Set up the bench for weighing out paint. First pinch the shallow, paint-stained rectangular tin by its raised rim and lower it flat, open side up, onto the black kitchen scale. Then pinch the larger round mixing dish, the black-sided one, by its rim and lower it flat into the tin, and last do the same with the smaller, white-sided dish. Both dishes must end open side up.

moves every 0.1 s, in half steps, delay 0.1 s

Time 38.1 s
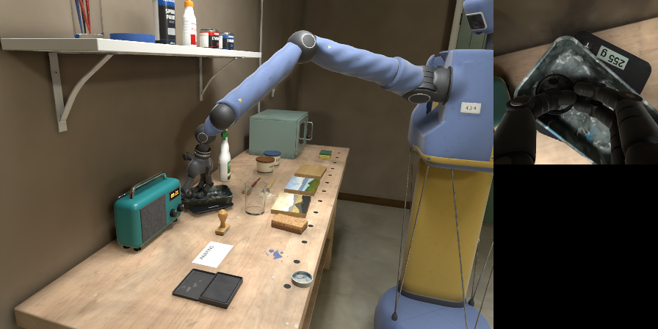C517 R451627563480597517559498581000t500489658i515507661m485507660e554486599

hold
Rt500510494i500489493m500490494
R503494502t500504498i500496498m500496498
R503492502t500499500i500501500m500501500
Rt500498500i500502500m500502500
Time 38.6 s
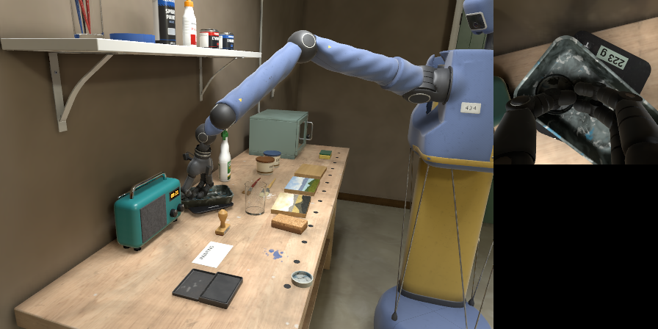C517 R451627563480597517559498581000t500489658i515507661m485507661e554486600

R503490499t500496500i500504500m500504500
R503490499t500495500i500505500m500505500
Rt500494500i500508500m500508500
R503494502t500496500
hold
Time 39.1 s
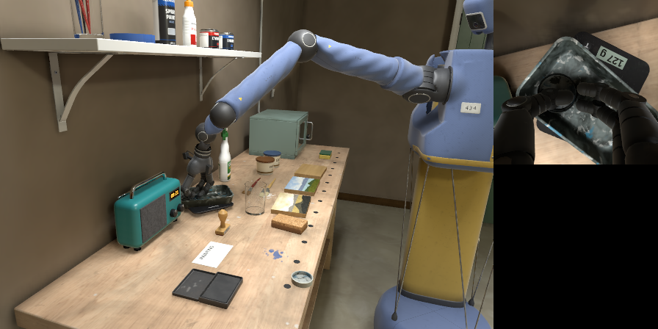C517 R451626562480597517559498581006t500484659i515512661m485513661e554485600

Ri500502499
R503490502
R503468502
R507444499t500498500i500502500m500502499
R526430483500490504500e503472523
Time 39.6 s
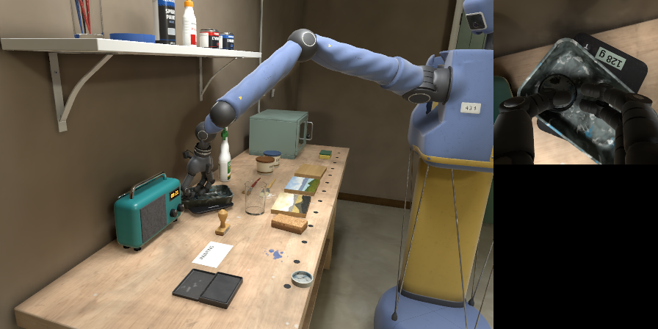C517 R451624563480597517559498581013t500482659i515517660m485517661e554483600

R548432465501480507500e507460532
R562446448500470509500
R567462430499464511500
R569478420498462512500
R568486417498464512500
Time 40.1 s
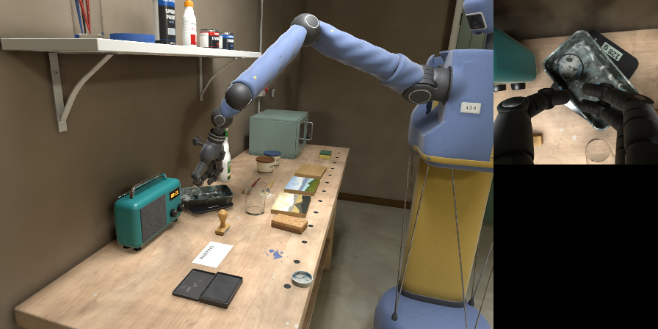C517 R462610552471595510542503591016t500480658i515519660m485519660e558469609

R565490418498464512500
R566492416498462512500
R565496418496462511500
R565496415496462511500
R561498413496462511500
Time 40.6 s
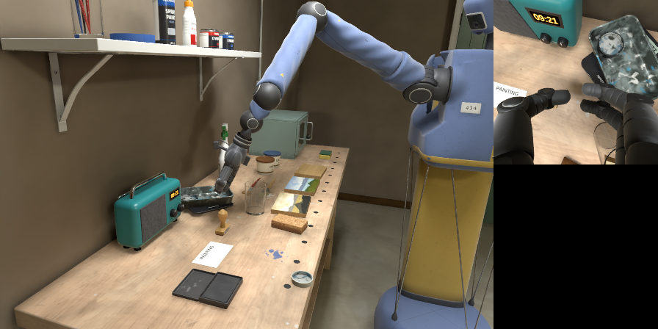C517 R479608530458591497509507599016t500480658i515519660m485519660e563460605

R561500413498462512500
R561502413498462512500
R560502415496462511500
R560502415496462511500e500514472
R559504416496462511500e486532492
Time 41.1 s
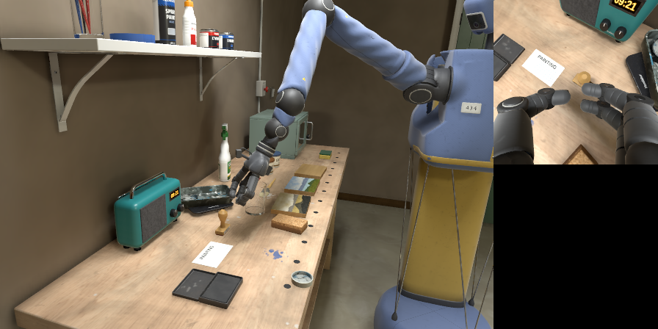C517 R494609506453586480474508596016t500480658i515519660m485519660e567456596

R557506415496462511500e484536491
R557508415496462511500e494528474
R558508414496462511500e499524461
R561510413498460512500e487540479
R558510414497460514500e483546481
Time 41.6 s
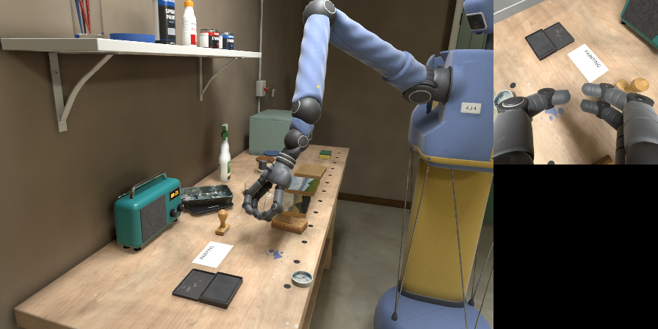C517 R510612483454580462442506582016t500480658i515519660m485519660e566460589

R554514418495462513500
R555520416496462511500
R556524414496462511500e498546455
R551528423497466510500e486562471
R543534437496472507500e489560471
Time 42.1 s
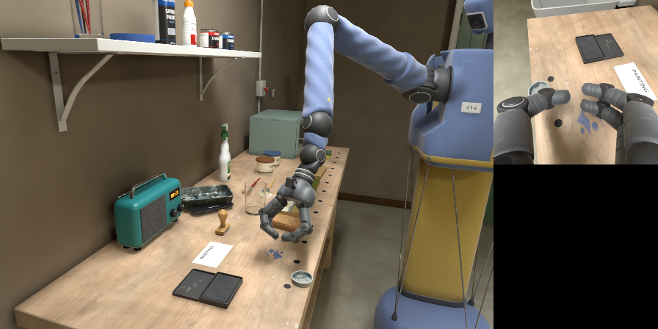C517 R525617460461574445418499557016t500480659i515519660m485519660e566468579

R529536457497484505500e496550463
R519536474e500542463
R511522488e499530477
Re499518490
hold
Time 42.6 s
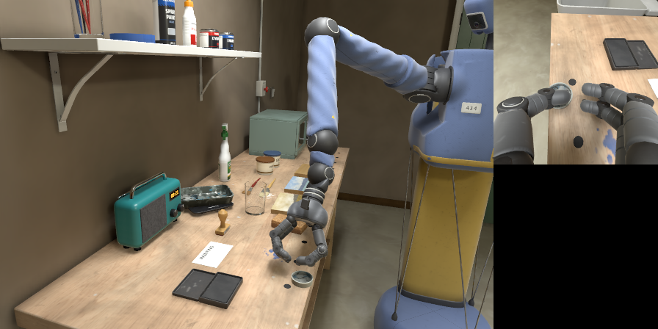C517 R532627449465572440411496546016t500480659i515519660m485519660e566478572

hold
hold
hold
R500498500
R499496502
